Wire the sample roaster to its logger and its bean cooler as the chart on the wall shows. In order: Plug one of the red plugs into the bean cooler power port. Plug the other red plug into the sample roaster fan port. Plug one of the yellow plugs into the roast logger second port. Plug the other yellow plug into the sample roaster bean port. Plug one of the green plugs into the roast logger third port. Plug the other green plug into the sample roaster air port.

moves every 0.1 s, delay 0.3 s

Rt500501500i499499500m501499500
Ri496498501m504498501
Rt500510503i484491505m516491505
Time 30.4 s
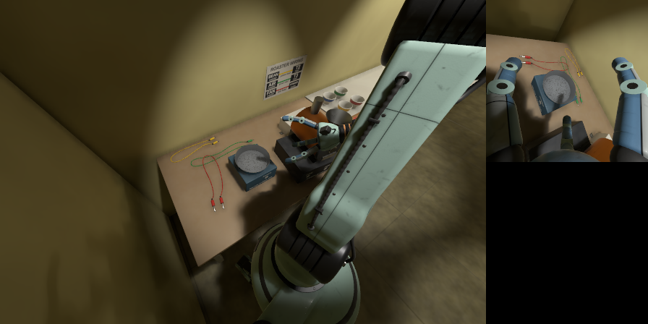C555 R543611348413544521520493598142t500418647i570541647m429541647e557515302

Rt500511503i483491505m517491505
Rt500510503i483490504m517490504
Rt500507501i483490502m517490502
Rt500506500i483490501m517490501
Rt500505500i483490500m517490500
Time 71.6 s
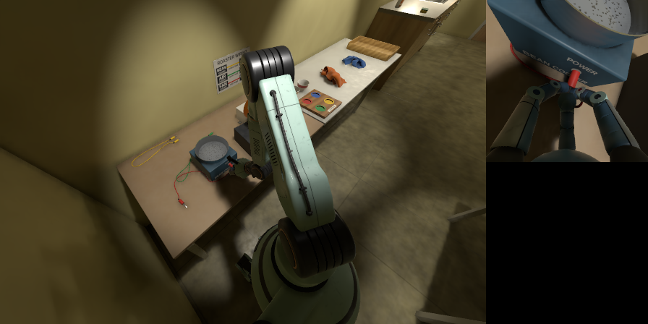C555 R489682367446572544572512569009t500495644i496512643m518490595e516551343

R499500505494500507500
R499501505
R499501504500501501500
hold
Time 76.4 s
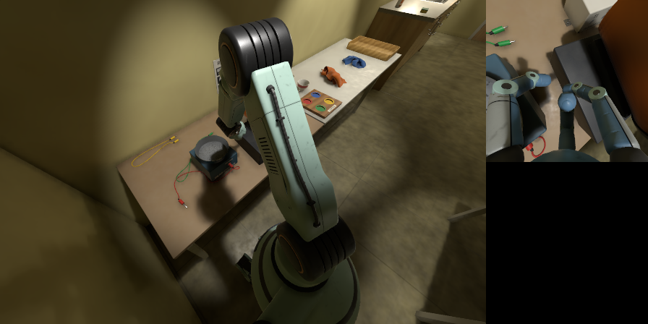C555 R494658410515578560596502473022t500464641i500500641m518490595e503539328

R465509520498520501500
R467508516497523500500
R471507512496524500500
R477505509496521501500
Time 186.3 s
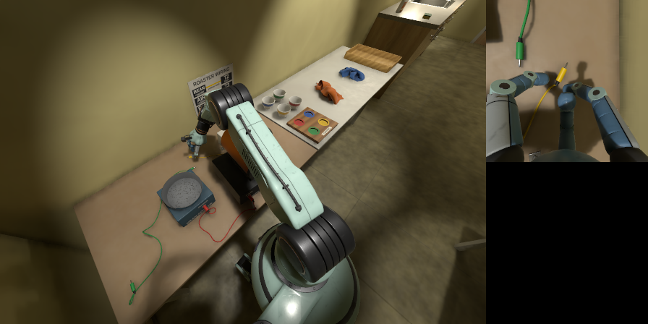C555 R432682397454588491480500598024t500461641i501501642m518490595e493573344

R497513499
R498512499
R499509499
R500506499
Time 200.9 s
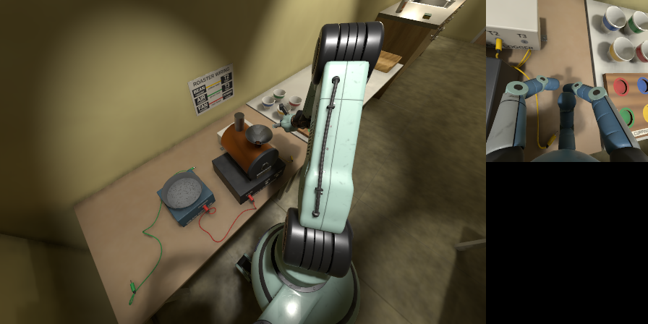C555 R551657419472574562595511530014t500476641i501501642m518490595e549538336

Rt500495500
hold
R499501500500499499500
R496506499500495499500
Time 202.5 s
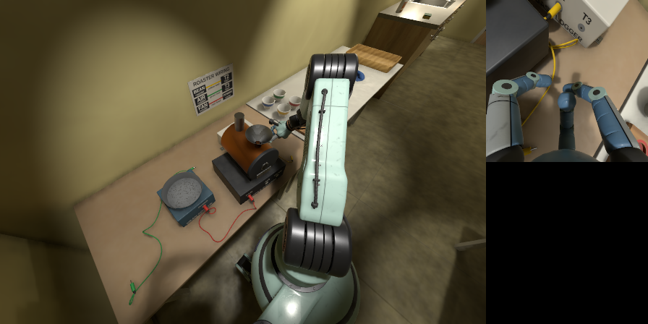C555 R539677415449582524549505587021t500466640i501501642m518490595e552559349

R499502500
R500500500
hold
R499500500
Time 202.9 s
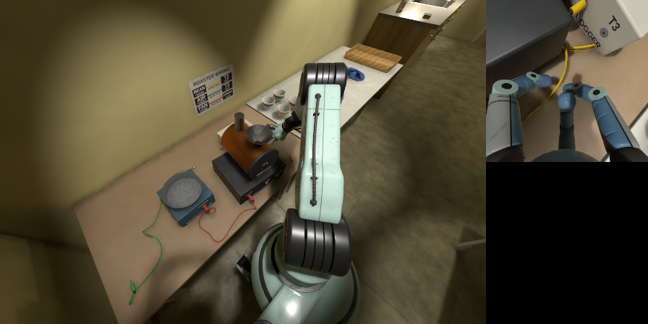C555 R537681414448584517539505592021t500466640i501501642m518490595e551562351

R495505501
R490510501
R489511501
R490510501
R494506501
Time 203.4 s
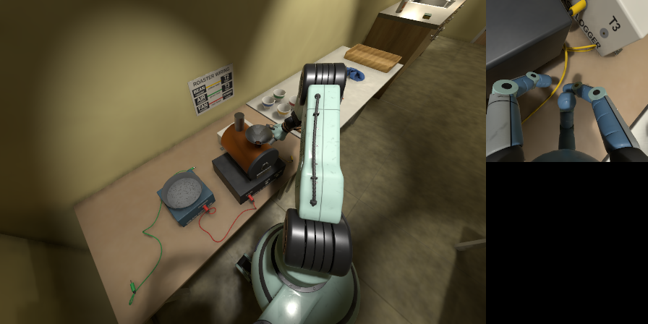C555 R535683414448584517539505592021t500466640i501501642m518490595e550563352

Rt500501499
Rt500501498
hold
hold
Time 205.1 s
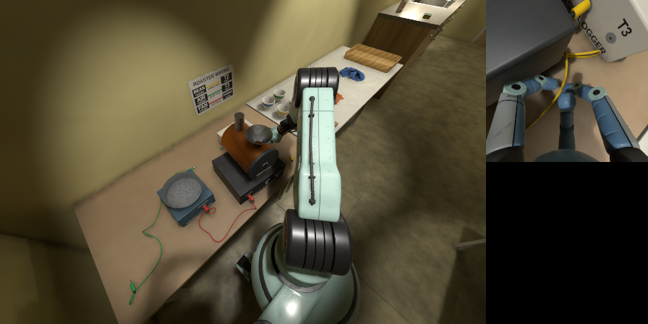C555 R531686414448584517539505592013t500477641i501501642m518490595e549565353

Rt500511498
Rt500512497
hold
hold
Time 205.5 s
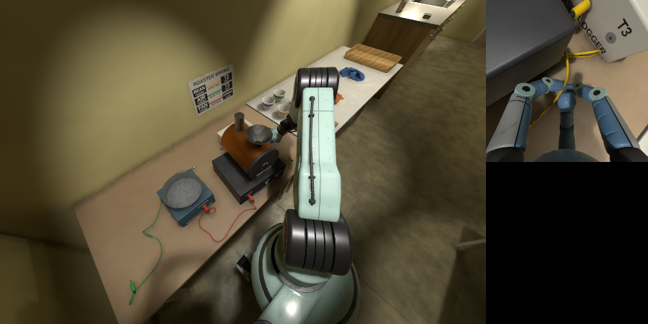C555 R531686414448584517539505592008t500488643i501503642m518490595e549565353

hold
R505492505500501500500
R511484511500502500500
R514478514500503500500
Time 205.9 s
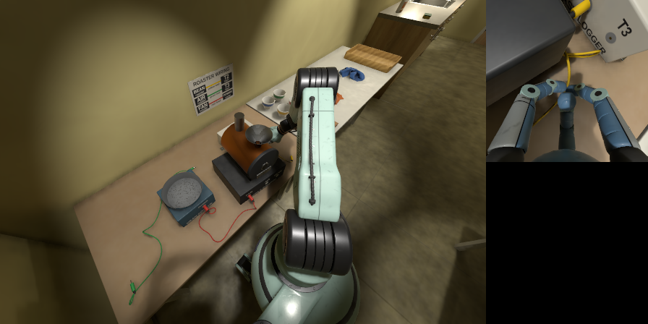C555 R531686414448584517539505592008t500491643i501506643m518490595e549565353

R515476516500504500500
R515477515500503500500
R514478515500503500500
R512481512500503500500
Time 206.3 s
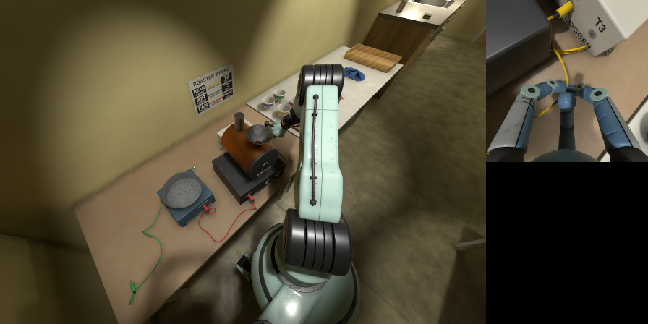C555 R537678420449584519543505590008t500491643i501506643m518490595e551562351

R511482511500503500500
R510483511500502499500
R510484511500503499500
R511483511500503500500
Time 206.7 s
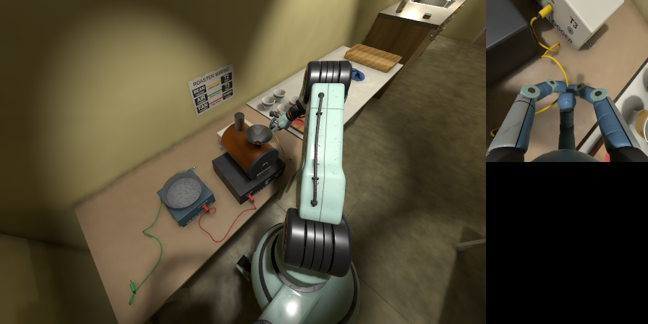C555 R543669426450584521546505588008t500491643i501506643m518490595e554560350

R510483510500503500500
R510483510500503499500
R510483511500503499500
R509485510500503500500
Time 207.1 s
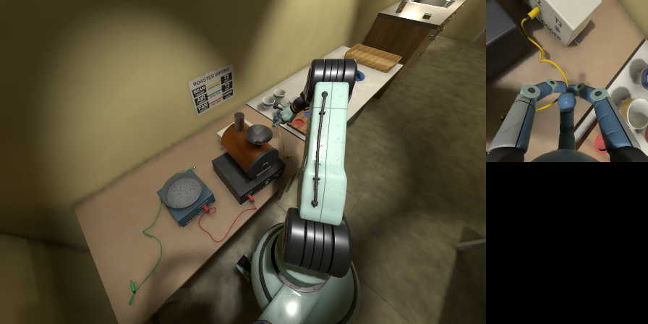C555 R547661430451584523550505586008t500491643i501506643m518490595e555558349

R508488508
R505493505
hold
hold
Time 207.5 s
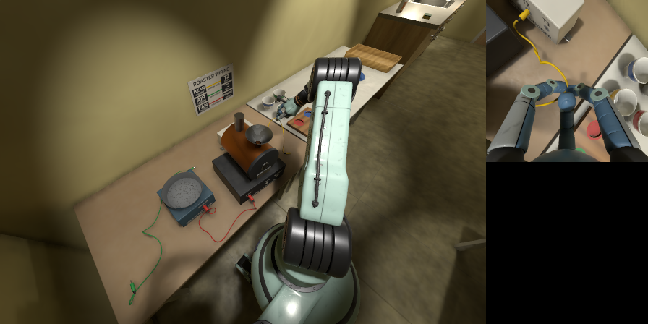C555 R551655435453585525554505584008t500491643i501506643m518490595e556558348

hold
hold
hold
R505509502500501500500
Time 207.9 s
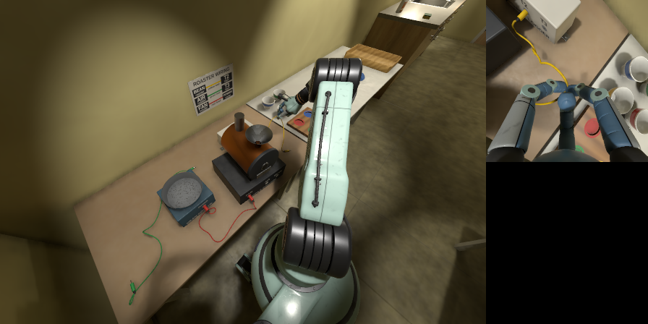C555 R552654435453584525554505584008t500491643i501506643m518490595e557558348

R511519505
R514527506500502500500
R515530506500503500500
R513530505
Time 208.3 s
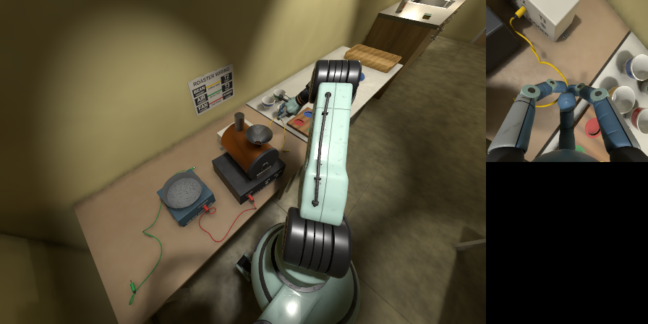C555 R555660436453585525554505584008t500491643i501506643m518490595e558561350

R511528503500502499500
R509528501500503499500
R507527500500503499500
R506526498500503499500
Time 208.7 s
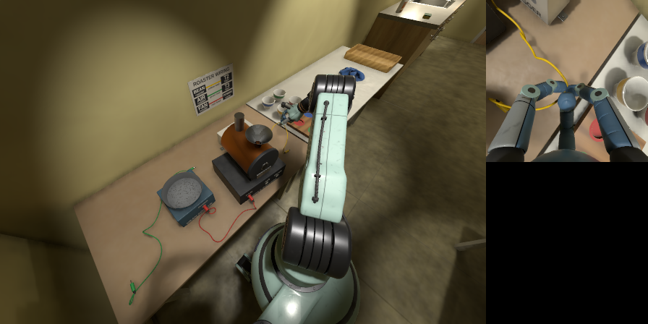C555 R560671438454585526557505582008t500491643i501506643m518490595e562572353

R506525498500504499500
R505523498
R504519499500502500500
R502511499
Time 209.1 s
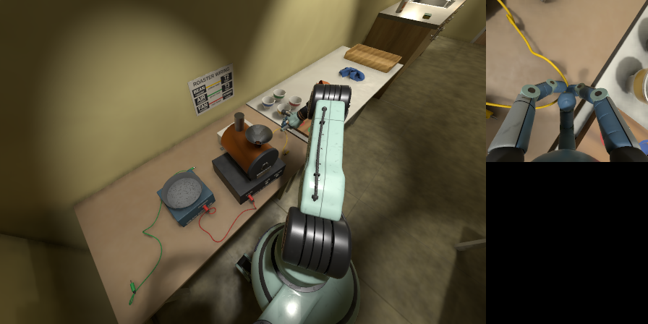C555 R563684438457585528561505579008t500491643i501506643m518490595e564579354

hold
hold
hold
Rt500494501
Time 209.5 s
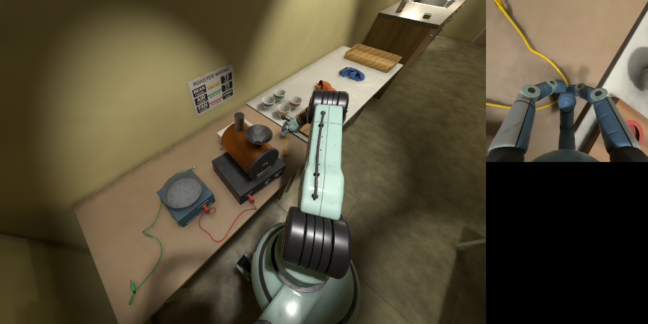C555 R564688437457585529562505578008t500491643i501506643m518490595e565582355

Rt500492501
Rt500492501
Rt500492500
Rt500492500
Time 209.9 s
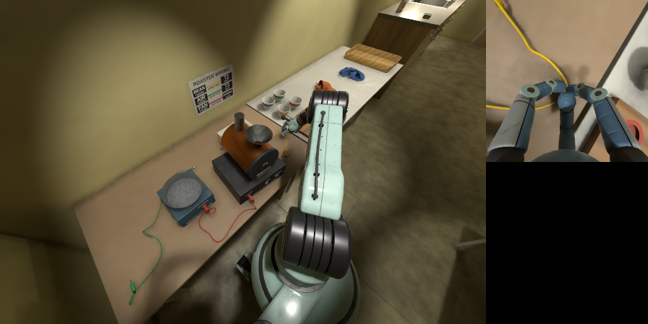C555 R564688437457585529562505578010t500486644i501504643m518490595e564582355

Rt500492500
Rt500492500
Rt500492500
Rt500492499
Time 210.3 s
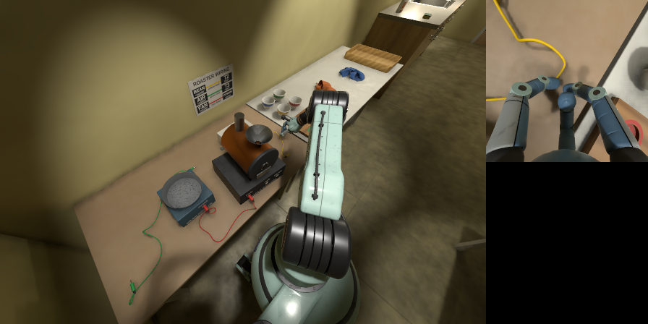C555 R564688437457585529562505578014t500476644i501501642m518490595e564582355

Rt500493499
Rt500493499
Rt500496499
R500498501t500499499
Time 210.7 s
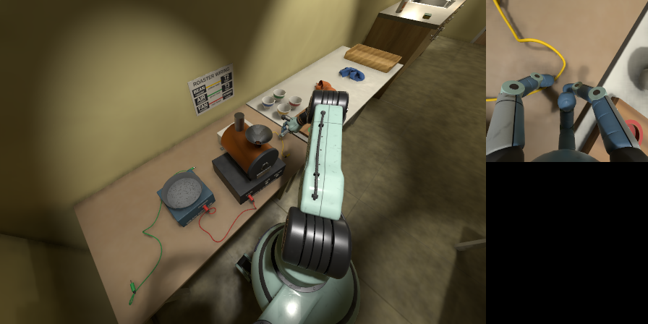C555 R564688437457585529562505578021t500466643i501501642m518490595e564582355

R501490501t500501499
R502480501t500501499
R503472497501503501500t500501499
R503468492502507503500t500501499
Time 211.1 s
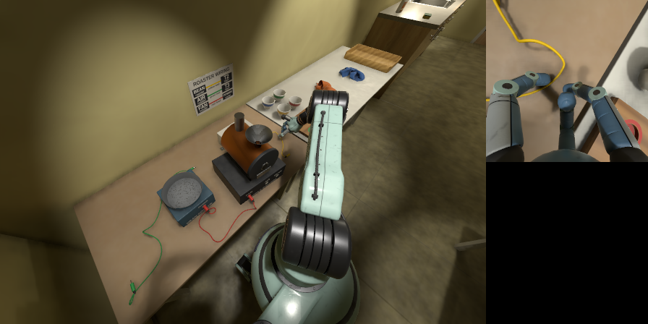C555 R564686438457585529562505578023t500463642i501501642m518490595e564581355

R504474483504513504500t500502499
R505485474506520504500t500501499
R506494466505524503500t500501499
R506500462502525501500
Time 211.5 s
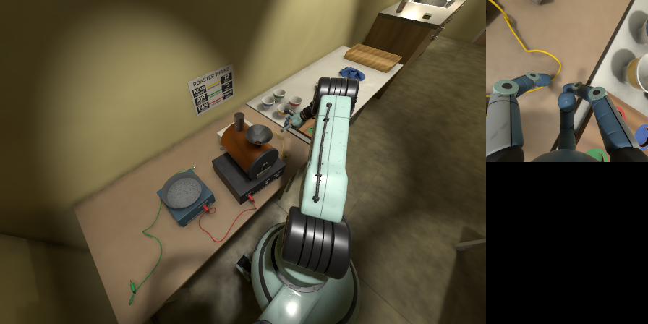C555 R566673433458582540573504568022t500465641i501501642m518490595e564567350

R505504461499524500500
R503507461497523500500
R501509461495523499500
R499509461494522499500
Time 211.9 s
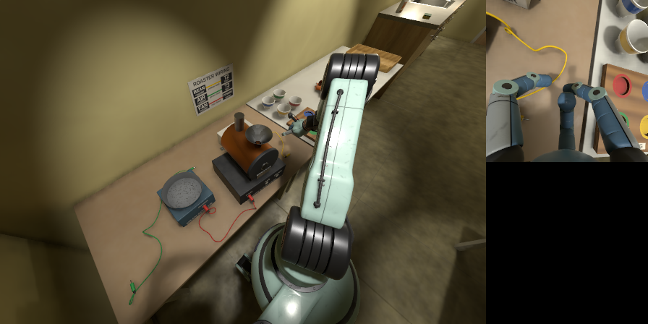C555 R569673419472579554591504541021t500466640i501501642m518490595e561551343

R497510461494522500500
R497511462494521501500
R497511466495519501500
R497509472497517502500
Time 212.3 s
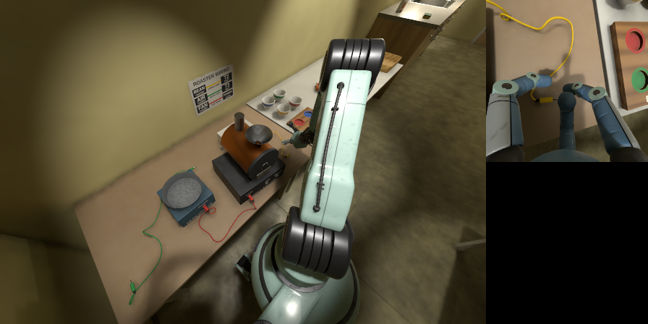C555 R569677402491583554600506508021t500466640i501501642m518490595e556545340

R498507480498513502500
R499505486499508501500
R500503493500504500500
hold
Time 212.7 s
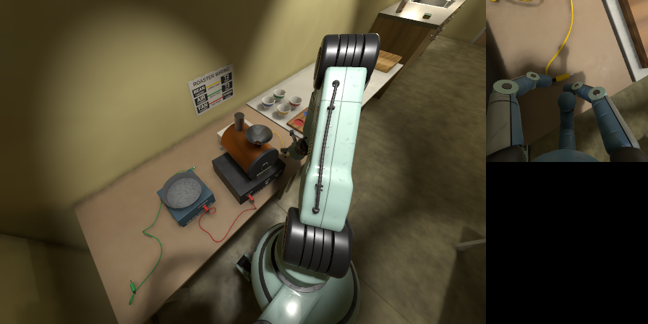C555 R568681389502586551598509482021t500466640i501501642m518490595e553544340

hold
hold
R501506507500501500500
R503513514500502500500
R503515516
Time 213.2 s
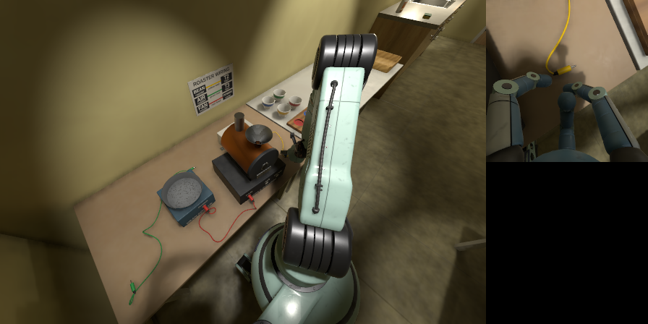C555 R568682387503586551597509479021t500466640i501501642m518490595e552544340

R502513513500501500500
R500513507
R499511502
R499506501
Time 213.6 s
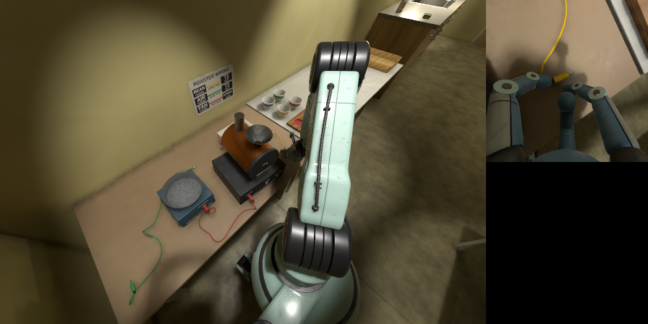C555 R569688393504586550597509477021t500466640i501501642m518490595e553550344

R500502500
hold
hold
Rt500498500
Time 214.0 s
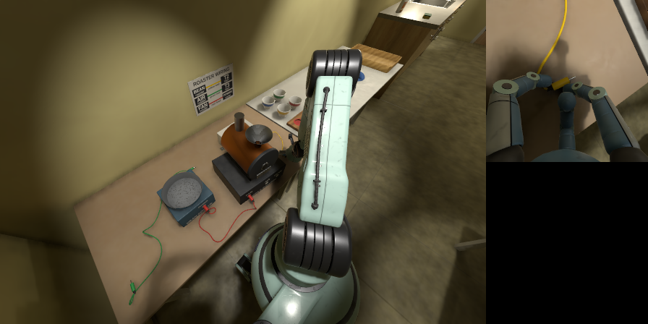C555 R569691394505586551597509477021t500466640i501501642m518490595e553553346

Rt500512499
Rt500509502
Rt500509502
Rt500509501
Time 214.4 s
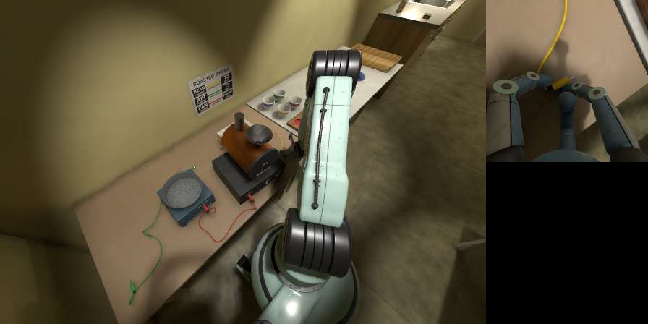C555 R569691394505586551597509477020t500467640i501501642m518490595e553553346

Rt500512499
Rt500510498i500498499
Ri500496499
Ri500492497
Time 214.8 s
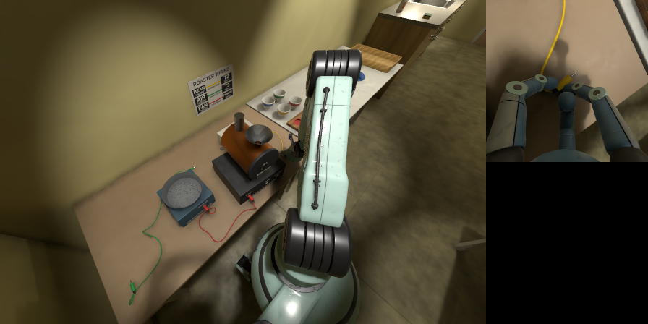C555 R569691394505586551597509477013t500479642i501502642m518490595e553553346

Ri499490496
Ri497489495
hold
Rt500513496i498497498
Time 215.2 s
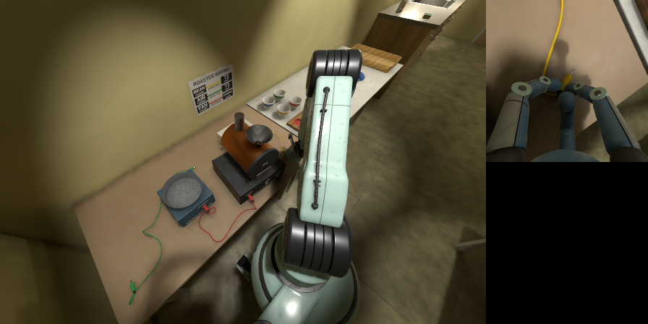C555 R569691394505586551597509477012t500482642i502503643m518490595e553553346

Rt500515494i496495497
Rt500515494i495493496
Rt500515493i495487493
Rt500515493i494487493
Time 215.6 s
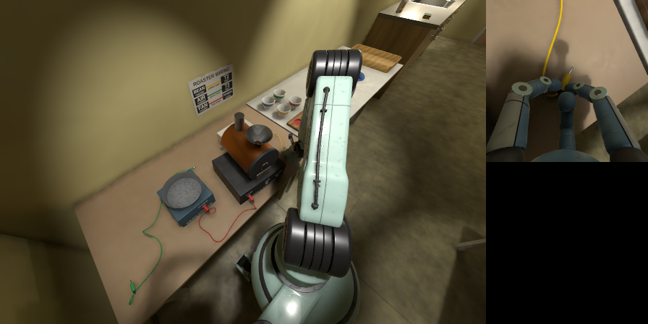C555 R569691394505586551597509477011t500486641i502506643m518490595e553553346

hold
hold
hold
hold
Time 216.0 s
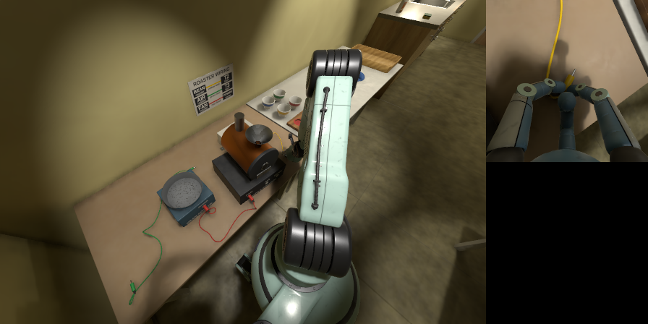C555 R569691394504586551597509477010t500490641i501509643m518490595e553553346

hold
R501499500
R501495500
R500491500
R500488500
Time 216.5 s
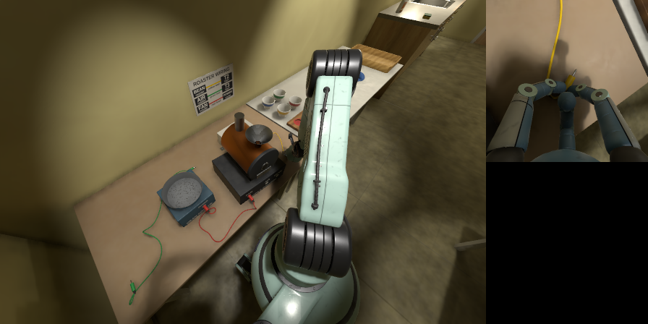C555 R569690394504586551597509477010t500490641i500509643m518490595e553552346

R500486500
R500487500
R500492501
R500498500
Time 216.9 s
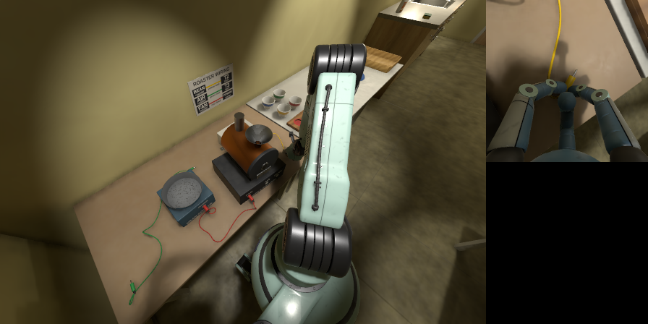C555 R569686394505586551597509476010t500491641i500509643m518490595e552548343

hold
hold
R500502500500496498500
R500505500500491496500
R500507500500486494500
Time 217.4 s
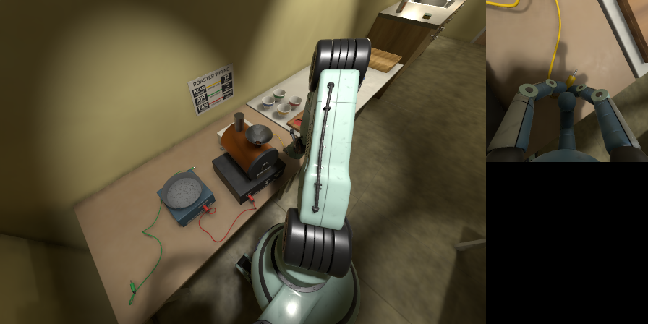C555 R569684394505586551597509477010t500491641i500509643m518490595e552546342

R500507500501483493500
R500507500501482493500
R500507500500483493500
R501507500501486494500
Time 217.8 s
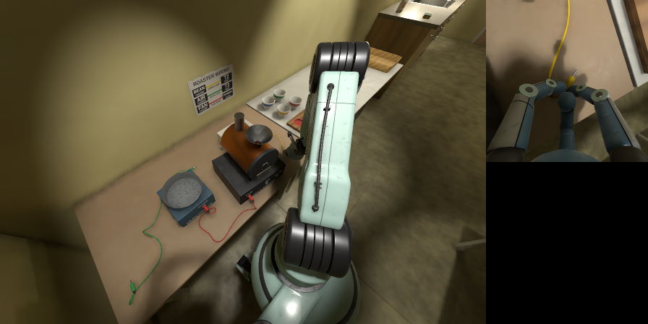C555 R569686394502586552600500495010t500491641i500509643m518490595e553549344

R501507500501489496500
R500507500502492497500
R500506500503494497500
R500505499504496499500
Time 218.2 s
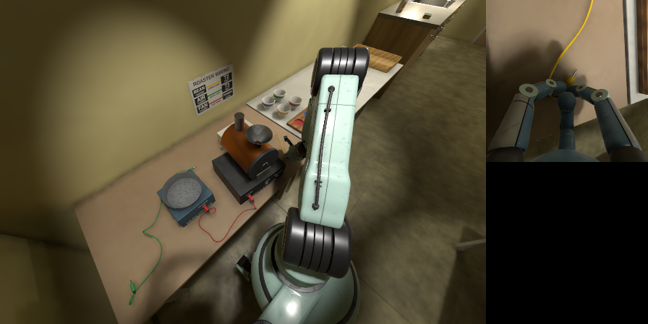C555 R569689394498585552598491517010t500491641i500509643m518490595e556552345

R500505499504498501500
R500506500500500500500
R500506500495501499500
R500506499498500500500
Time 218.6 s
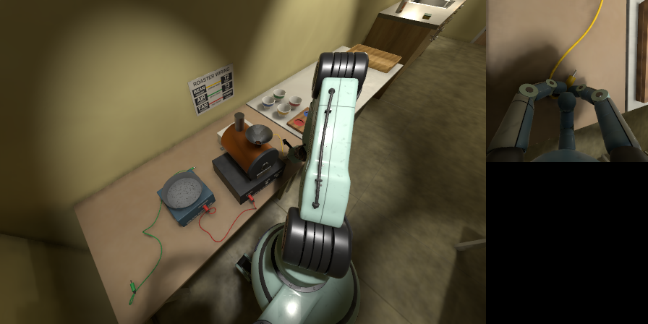C555 R569691394497582557596488523010t500491641i500510643m518490595e558555347

R501507499504500501500
R501506499504500501500
Rt500501498i498489497
Rt500500499i495487495
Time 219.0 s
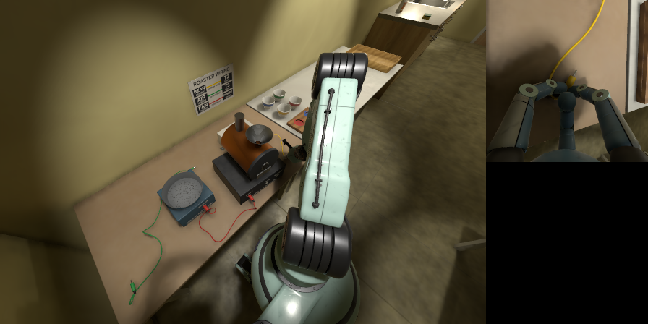C555 R569691394497582558596487523010t500491640i500510643m518490595e558555347

R500506499t500499499i495487494
R500505499t500501498i495487494
R499502500t500504497i495487493
R499498500t500508496i495487494
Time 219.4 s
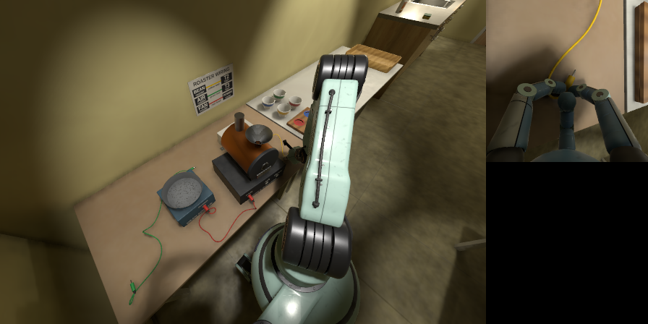C555 R569691394497581559596487523011t500489640i501509643m518490595e558555347

R499494500
R499489500
R500485500
R500484500
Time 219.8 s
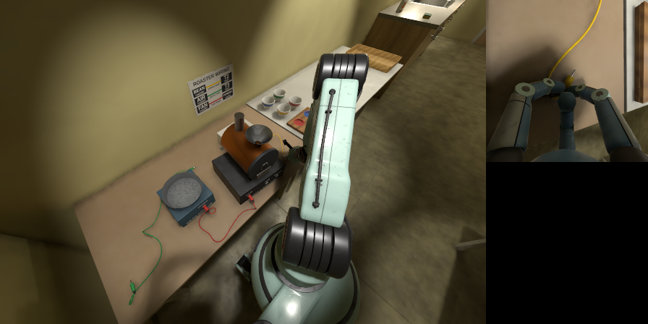C555 R569690394497581558596487523011t500488640i500508642m518490595e557554346

R500490500
hold
hold
hold
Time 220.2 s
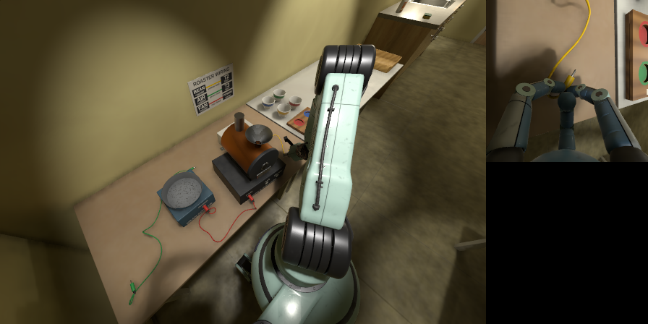C555 R569684394497581558596487523011t500488640i500508642m518490595e556549343

R500499500
R501498496499499501500
R503498489498497502500
R505497483497496503500
R506496480495494505500
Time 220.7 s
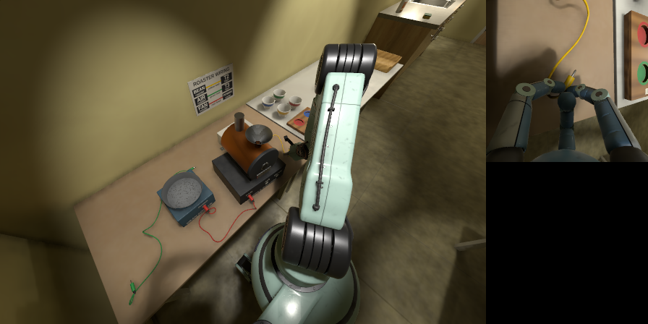C555 R569684393496582558596488524010t500488640i500507642m518490595e557548343

R506495478494492506500
R507495477493491507500
R507496477493491507500
R507496476493491507500
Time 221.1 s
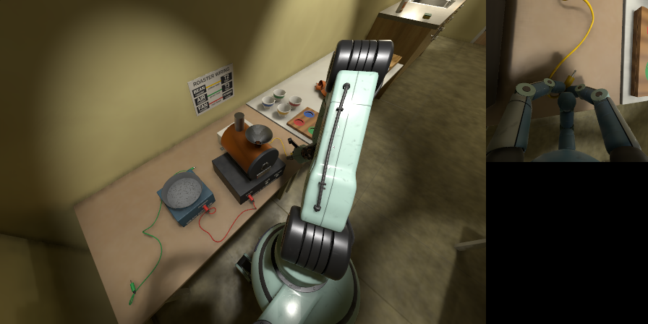C555 R571682385486584552594496533010t500488640i500507642m518490595e563545339

R505496473493491507500
R502496470493491507500
R498497469493490508500
R494498469493488510500
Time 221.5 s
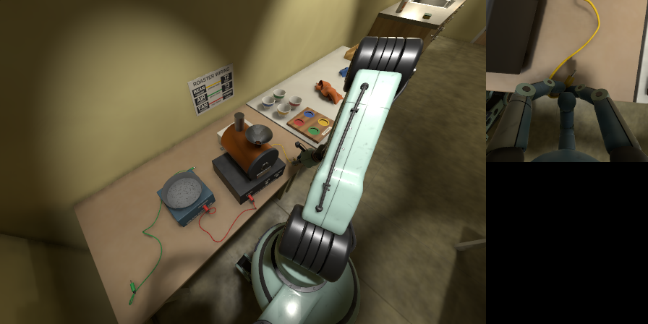C555 R573680373471587540589509545011t500488640i500508642m518490595e571543334

R490500469493488511500
R486501469493488511500
R483501472495491509500
R479501477496496506500
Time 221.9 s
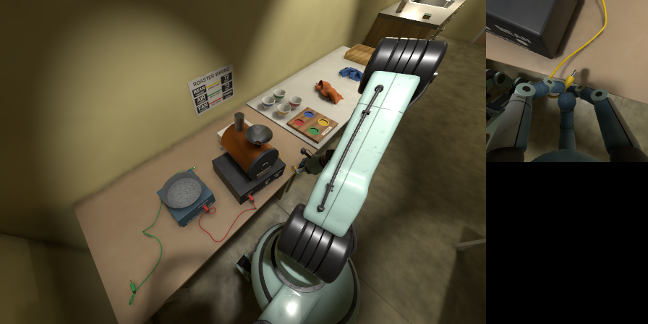C555 R571679359454585525578526557011t500488640i500508642m518490595e577543331

R477502481497499503500
R476502483498499503500
R478503489
R482503498499500501500
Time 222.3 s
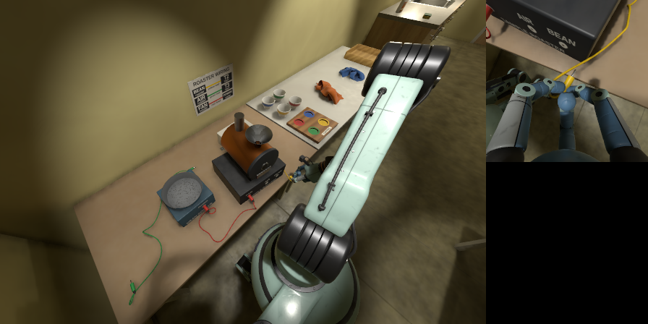C555 R562680348444582516571536561011t500488640i500508642m518490595e578544331

R487502502
R494501501
hold
hold
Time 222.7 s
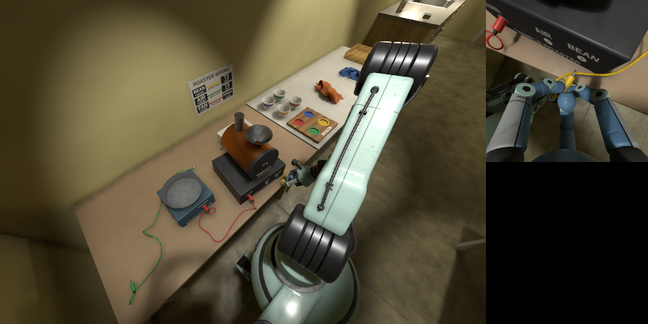C555 R554681346443581515570538561011t500488640i499508642m518490595e574545333

hold
R501507503500499498500
R502515505499499495500
R503517506499499493500
